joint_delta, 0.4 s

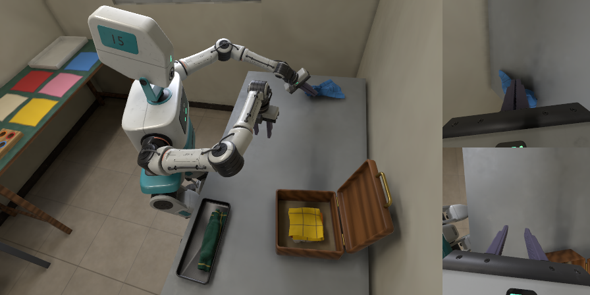R joints 112 25 -97 94 110 -85 6, 459 -56 196, 5 9 -99, 89 -46 0, 46. L joints 94 31 -117 59 71 -35 -39, 775 293 70, 71 4 -71, -71 -4 -71, 3. Torso joints 312. Base. Camera 380 -800 1052, -9 63 -77, 99 -3 -15

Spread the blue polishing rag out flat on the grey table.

R487550513554476553494500 L573544492603510452507497 T501 B500500500
